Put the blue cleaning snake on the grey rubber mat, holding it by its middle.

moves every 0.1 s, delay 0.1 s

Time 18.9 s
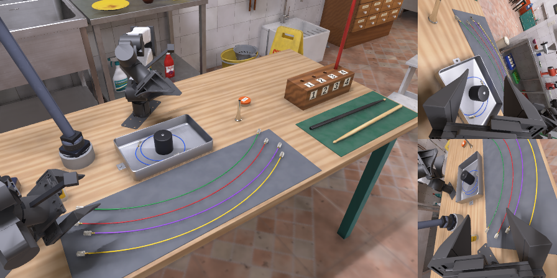C539 R432638372539564567557540429075 L477637472567555449482445418075

hold
L500501500499497502500
L500503499496493505500
L500506498493487509500
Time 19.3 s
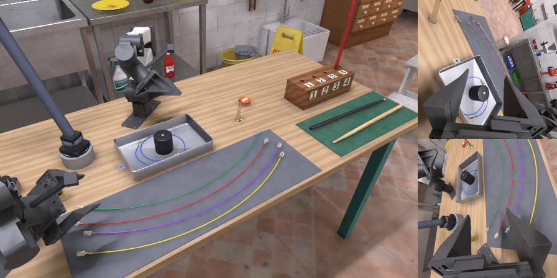C539 R432638372539564567557540429075 L476638471566555449483445418075

L501509498489479514493
L502509499483469519500
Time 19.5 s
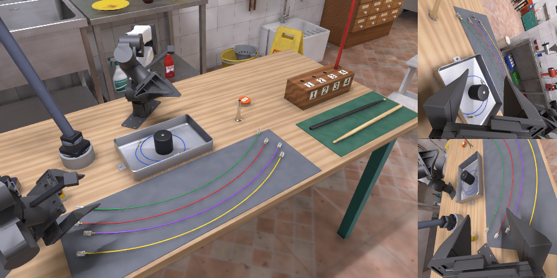C539 R432638372539564567557540429075 L476639471566557451487444418068

L503507499477460524490
L504506497471453527500
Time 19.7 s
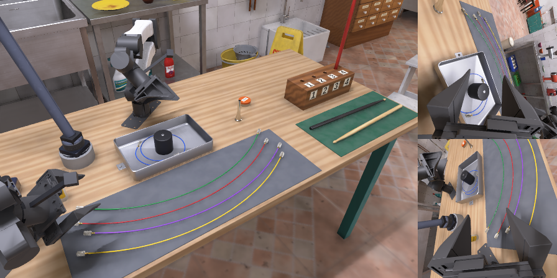C539 R432638372539564567557540429075 L476643470566564460507442419058

L503506494467450528491
L502509492464448529500
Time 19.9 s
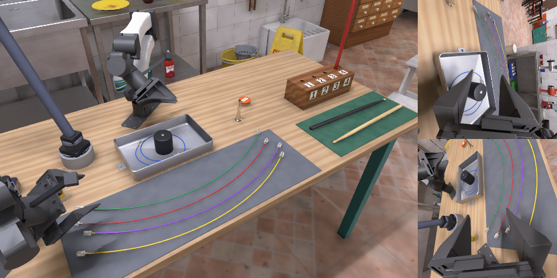C539 R432638372539564567557540429075 L476644470567567467524438425049

L498514489463449530490
L496516487463450532500
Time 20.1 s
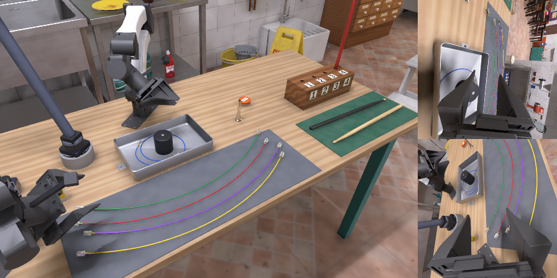C539 R432638372539564567557540429075 L477645470566570474548434443040

L494519485464450533491
L492519483465451533500
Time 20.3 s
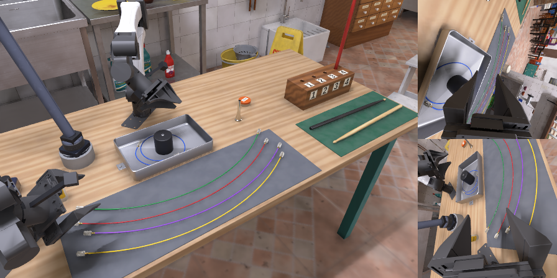C539 R432638372539564567557540429075 L478647470563575480568435466030

L491519481465452533500
L490520480466453533500
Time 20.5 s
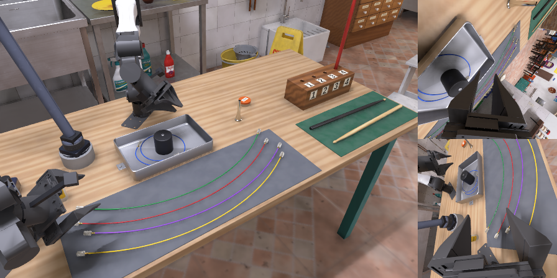C539 R432638372539564567557540429075 L478650469557581483581442492030

L491519479466453533500
L491517478468456532500
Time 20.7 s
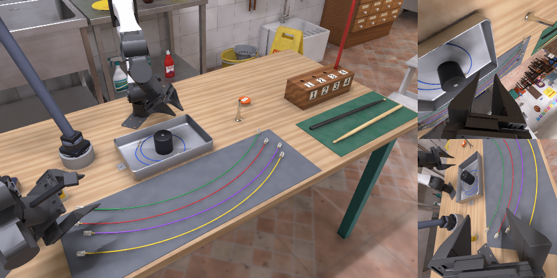C539 R432638372539564567557540429075 L477653469549586485587454519030

L492514477470460529500
L493510477473467524500
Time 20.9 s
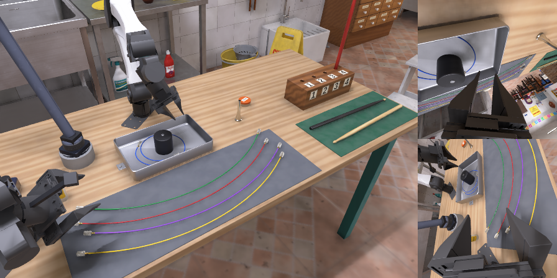C539 R432638372539564567557540429075 L477656468541590484585469543030

L494506478477474520500
L496502480482481514500
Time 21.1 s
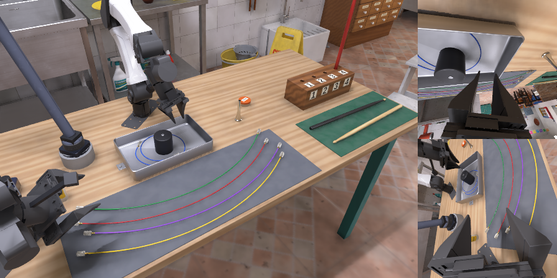C539 R432638372539564567557540429075 L476658466533592480579484559030

L498500484
hold
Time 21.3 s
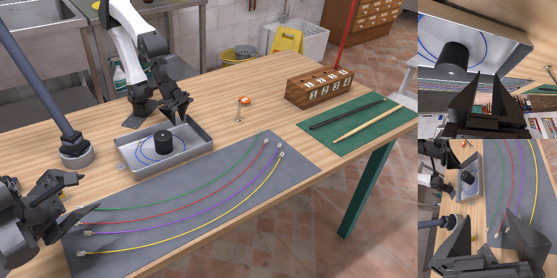C539 R432638372539564567557540429075 L475659464528593476574495567030

hold
L503498492496498502500
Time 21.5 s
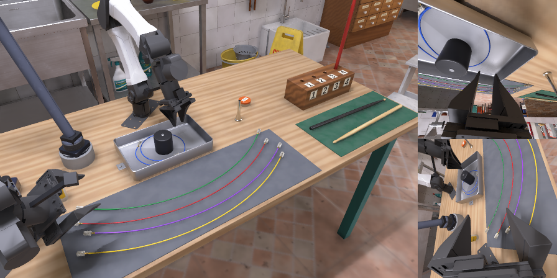C539 R432638372539564567557540429075 L475659464528593475573497569030

L505506494499498506500
L507515495503497512500
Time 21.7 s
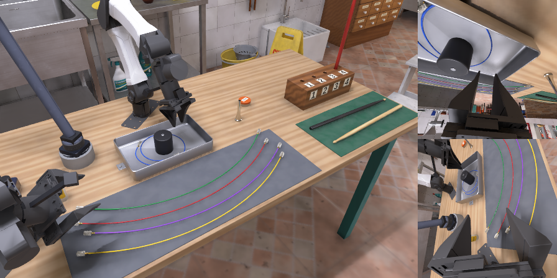C539 R432638372539564567557540429075 L474659463527593474572498569030

L508523494505497515500
L508527493505499515500
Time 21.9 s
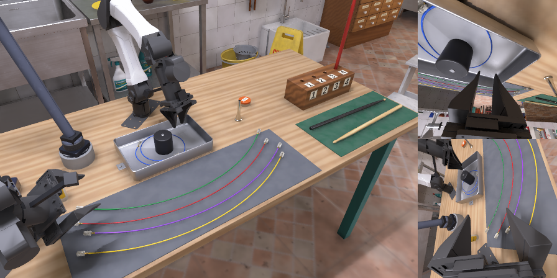C539 R432638372539564567557540429075 L475662464522595478571500571030

L506526493502500511500
L505523493
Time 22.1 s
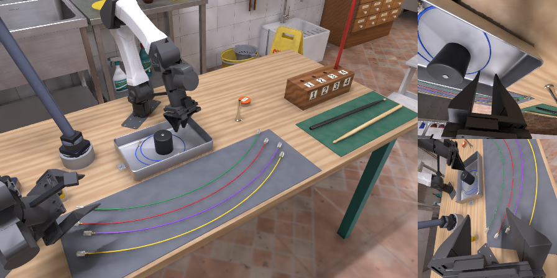C539 R432638372539564567557540429075 L475667464513598483569503572030

L506520492498501502500
L505520494
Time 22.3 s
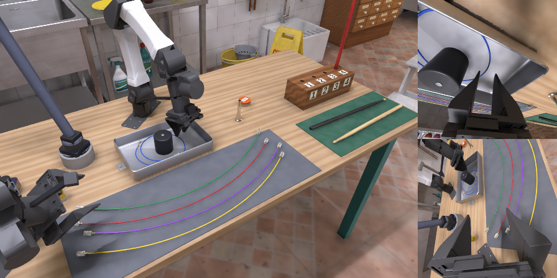C539 R432638372539564567557540429075 L476670463510598484569505572030

L502522497
L500523499
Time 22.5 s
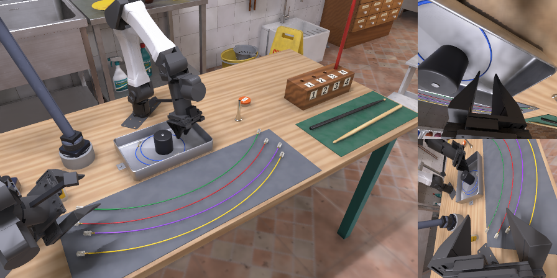C539 R432638372539564567557540429075 L477672462510598483569505572030

L500523499
L501523498498500501470
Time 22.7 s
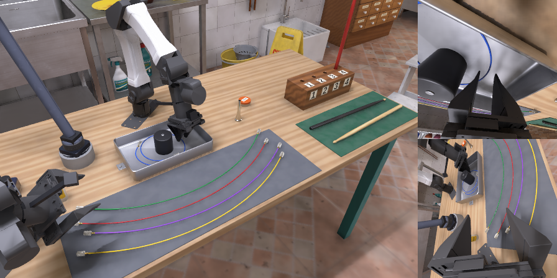C539 R432638372539564567557540429075 L477674462510598483569505572030

L501525498
L498526495497501502500
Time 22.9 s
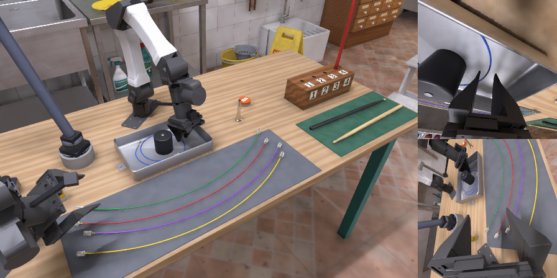C539 R432638372539564567557540429075 L478674463512598484569504572009

hold
L496526496498501503500
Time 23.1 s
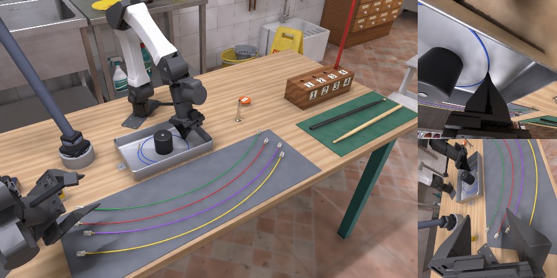C539 R432638372539564567557540429075 L478674463512598483569504572000

hold
L496525497
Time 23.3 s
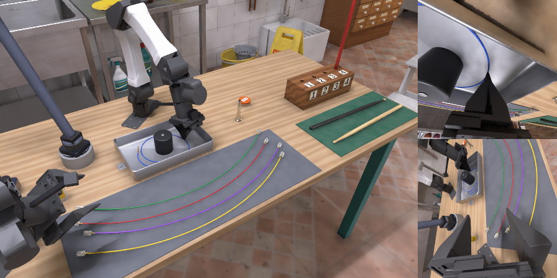C539 R432638372539564567557540429075 L478674463512598483569504572000

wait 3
L495513497
L495500496
L494486495498501502500
L493471493497501501500
L491451490496501499500
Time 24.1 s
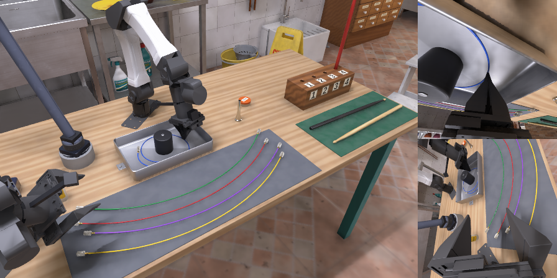C539 R432638372539564567557540429075 L477674463511598483570504572000

L490432486494501496500
L486423483492500493500
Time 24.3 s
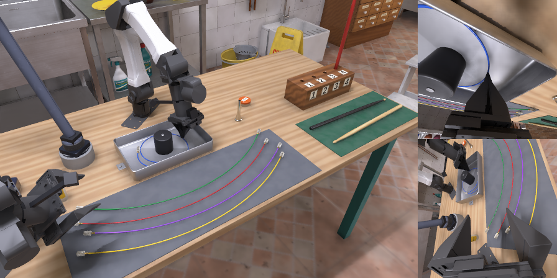C539 R432638372539564567557540429075 L477668462512598482570505571000

L479423483492499492500
L471428485493498492500
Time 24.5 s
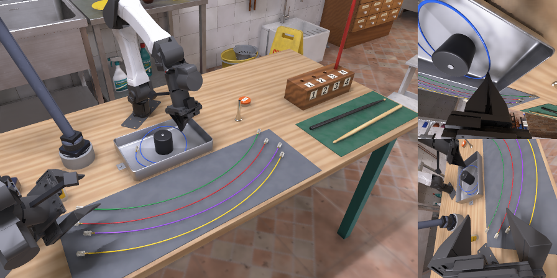C539 R432638372539564567557540429075 L476653456518595473572505569000

L467432484493497491500
L466434482492496490500
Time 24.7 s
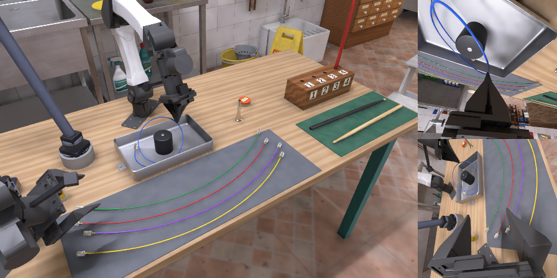C539 R432638372539564567557540429075 L471643453522592468574506567000

L467433478490494488500
L470432478489493487500
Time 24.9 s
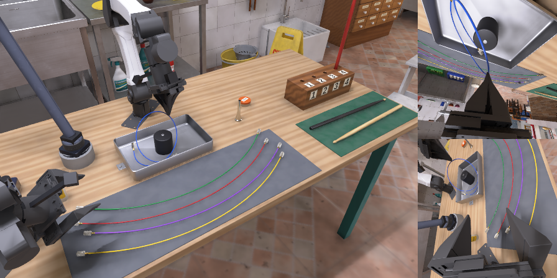C539 R432638372539564567557540429075 L467636449525590464575506566000

L475433479488492486500
L480437484490492487500
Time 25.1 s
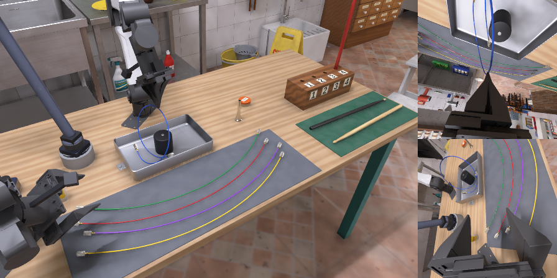C539 R432638372539564567557540429075 L462626444530585457576506565000

L486445489492491488500
L492458494496491491500
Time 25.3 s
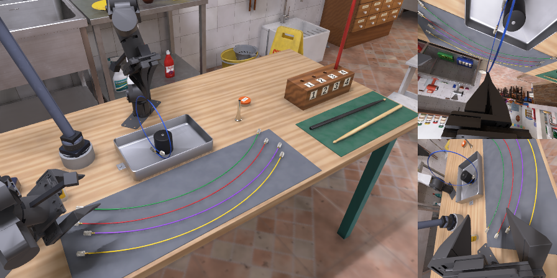C539 R432638372539564567557540429075 L457616441535579450576507564000

L496470499499492493500
L500481504
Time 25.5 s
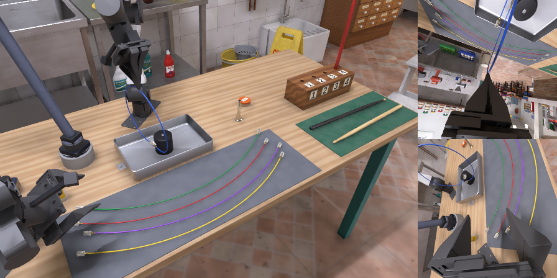C539 R432638372539564567557540429075 L455609438539576448575506566000

hold
hold
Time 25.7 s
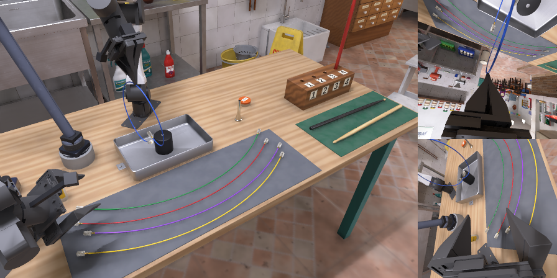C539 R432638372539564567557540429075 L455606438542575449574505567000

hold
hold
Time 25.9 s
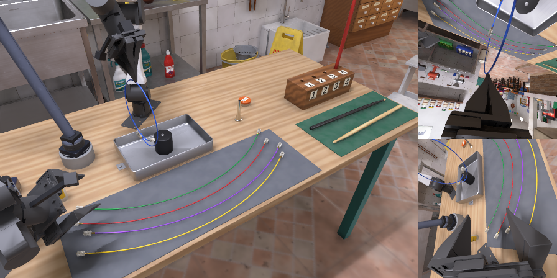C539 R432638372539564567557540429075 L455606439543575450573504569000

hold
hold
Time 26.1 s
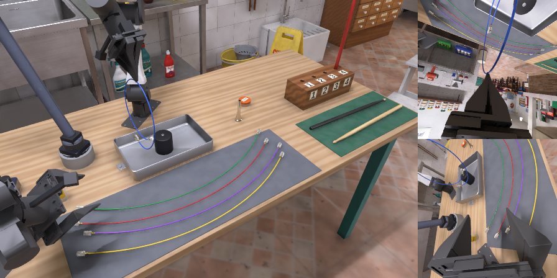C539 R432638372539564567557540429075 L456606440543575451572503569000

hold
L501498500500499499500
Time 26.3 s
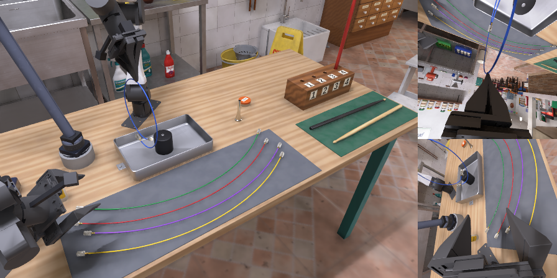C539 R432638372539564567557540429075 L456606440543576451572503569000

hold
hold
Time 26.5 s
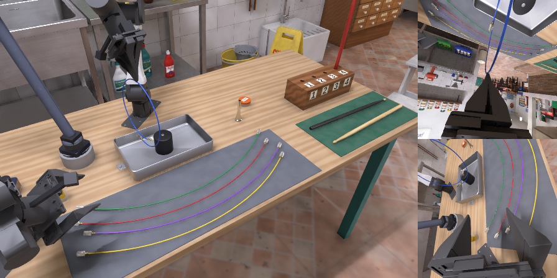C539 R432638372539564567557540429075 L456606440543576451572503569000

hold
hold
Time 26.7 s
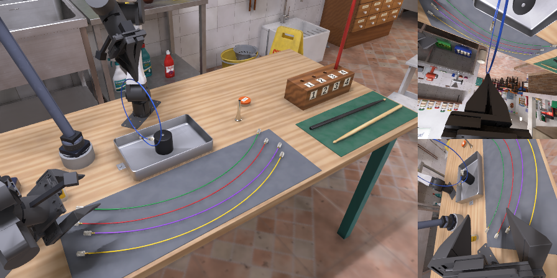C539 R432638372539564567557540429075 L456606440543576451572503569000

hold
hold
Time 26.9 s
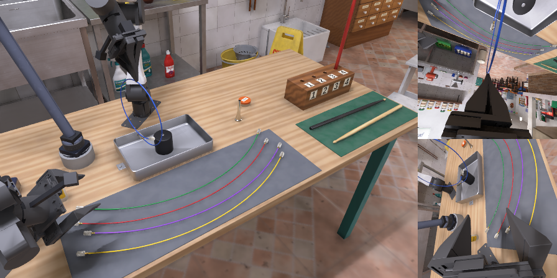C539 R432638372539564567557540429075 L456606440543576451572503569000

hold
hold
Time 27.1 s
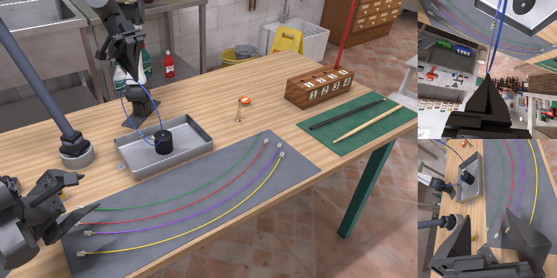C539 R432638372539564567557540429075 L456606440543576451572503569000

hold
hold
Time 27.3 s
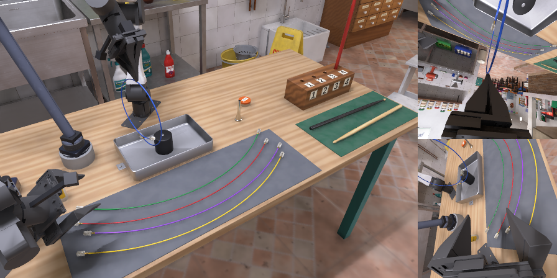C539 R432638372539564567557540429075 L456606440543576451572503569000

hold
hold
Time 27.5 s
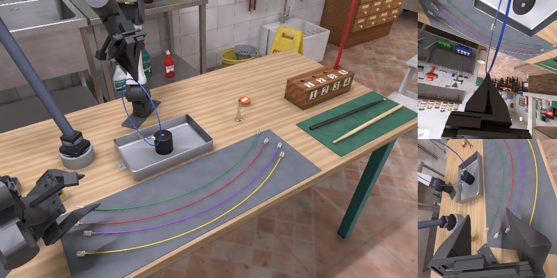C539 R432638372539564567557540429075 L456606440543575451572503569000

hold
L505495496499499498500
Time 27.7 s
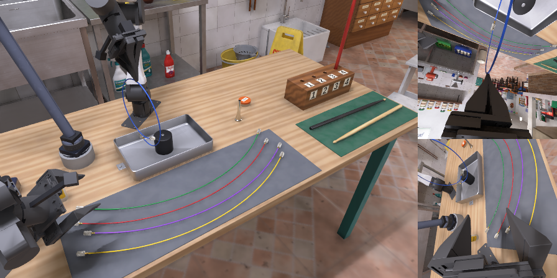C539 R432638372539564567557540429075 L456606440543575451572503569000

L509493492498500497500
L516491486497500496500
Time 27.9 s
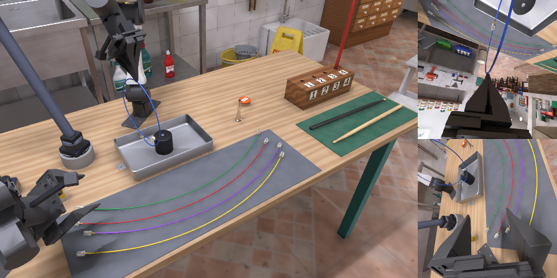C539 R432638372539564567557540429075 L456606440544576451572503569000

L524489478496501495500
L533487468495502495500
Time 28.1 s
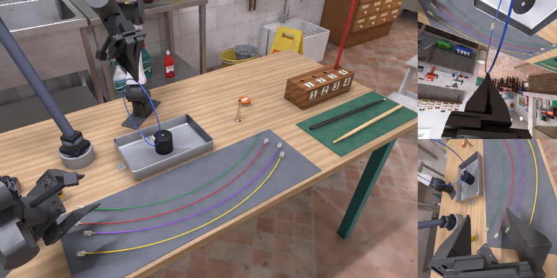C539 R432638372539564567557540429075 L457606439544575452572502570000

L539487460494503495500
L545490452493505495500
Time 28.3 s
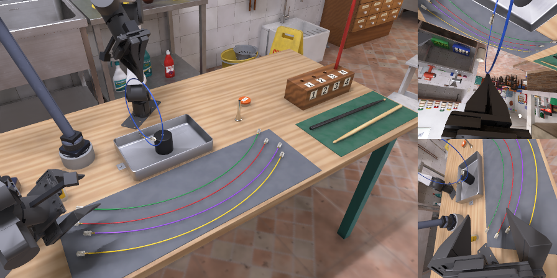C539 R432638372539564567557540429075 L462605436547574452571501571000

L549495447492507495500
L550503444493508496500
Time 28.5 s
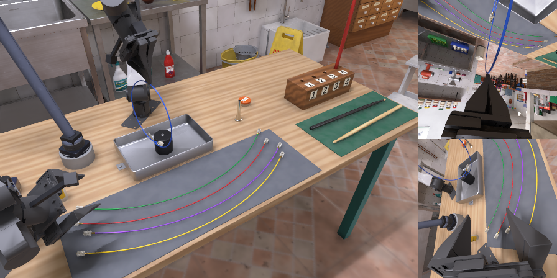C539 R432638372539564567557540429075 L470605429548573451571501571000

L547511442
L538519441494508498500
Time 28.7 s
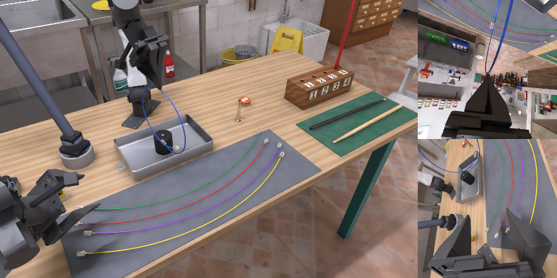C539 R432638372539564567557540429075 L476606424548572450571501570000

L528525442495508499500
L515532446496507499500
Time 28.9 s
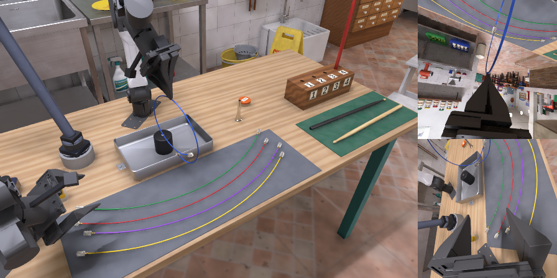C539 R432638372539564567557540429075 L481610417547572449573501568000

L504539449498506500500
L491549453500504502500
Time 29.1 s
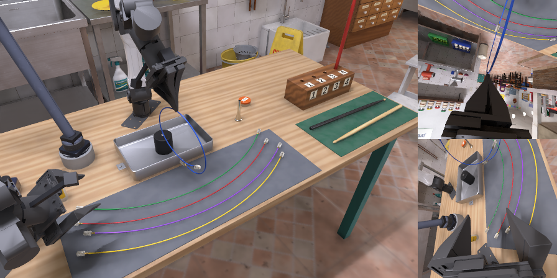C539 R432638372539564567557540429075 L483614410545571447575502566000

L479559456503503504500
L469563457504502505500
